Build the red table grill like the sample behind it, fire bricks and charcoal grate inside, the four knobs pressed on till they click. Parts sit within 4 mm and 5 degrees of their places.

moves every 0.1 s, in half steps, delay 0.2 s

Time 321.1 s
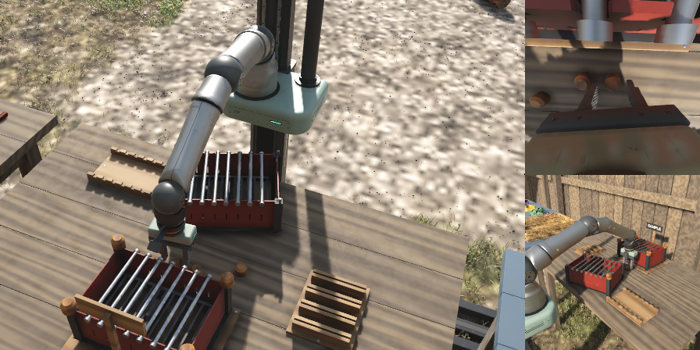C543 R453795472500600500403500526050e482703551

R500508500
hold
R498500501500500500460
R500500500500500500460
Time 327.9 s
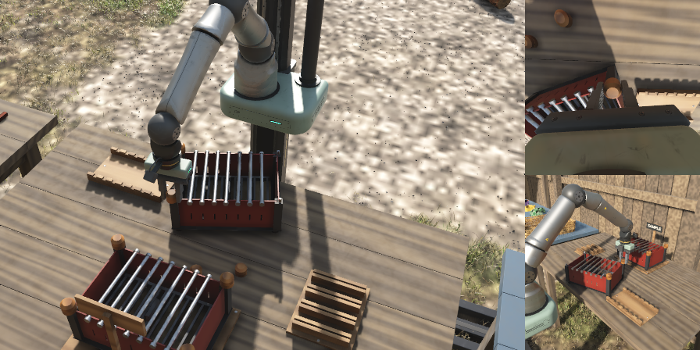C543 R449769504500600500403500526031e485665573

R500504500500500500513
hold
hold
hold
R500488500
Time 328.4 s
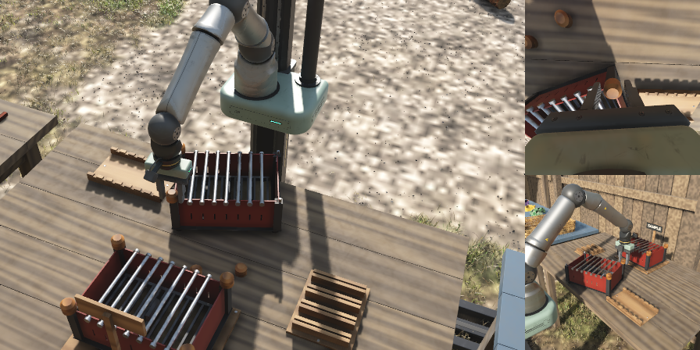C543 R449769504500600500403500526044e485665573

R500468500
R501458502
R501468502
R500482500
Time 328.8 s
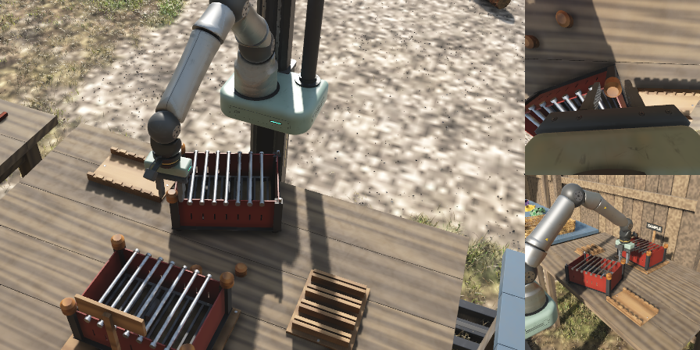C543 R449766504500600500403500526044e485664574

hold
hold
R500500500500500500460
R500500500500500500460
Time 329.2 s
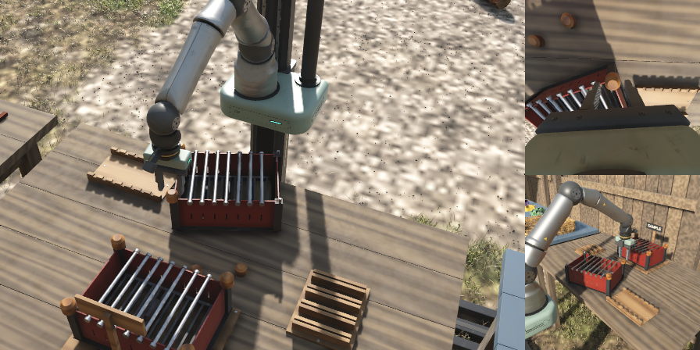C543 R449762504500600500403500526044e485662576

R500500500500500500470
hold
R500502500
R500510500
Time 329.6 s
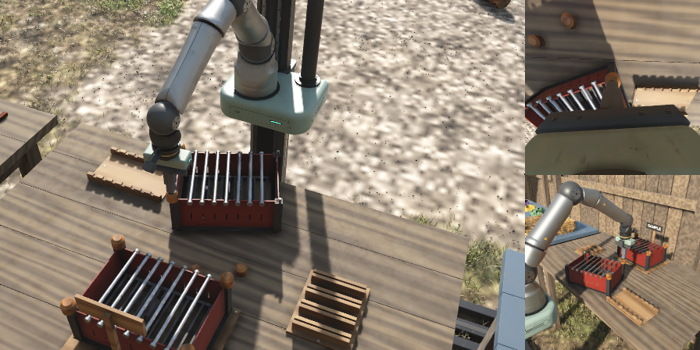C543 R449762504500600500403500526000e485662576

R500520500
R500526500
R500530500
R500532500
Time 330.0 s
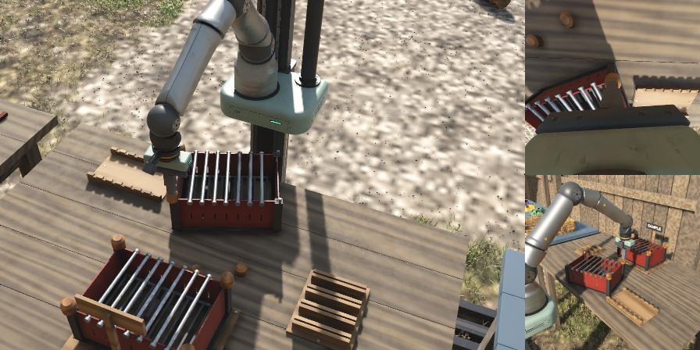C543 R449763504500600500403500526000e485662576

R500528500
R500510500
R500492500
R500488500
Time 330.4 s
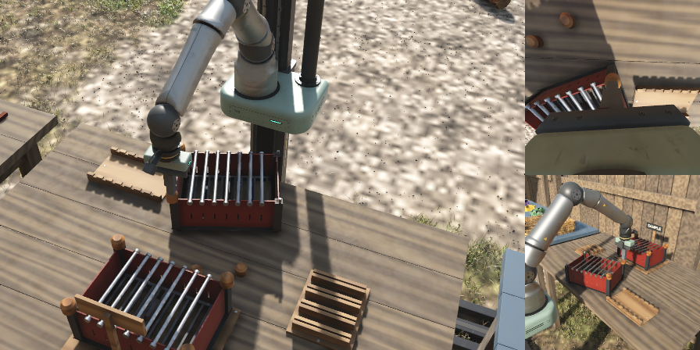C543 R449763504500600500403500526000e485663575

R500490500500500500540
R500498500500500500540
R500500500500500500535
hold
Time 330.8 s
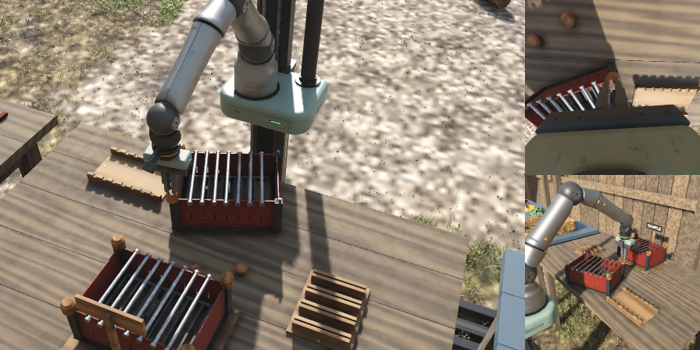C543 R449762504500600500403500526024e485662576

R500502500
R500512500
R500522500
R500528500
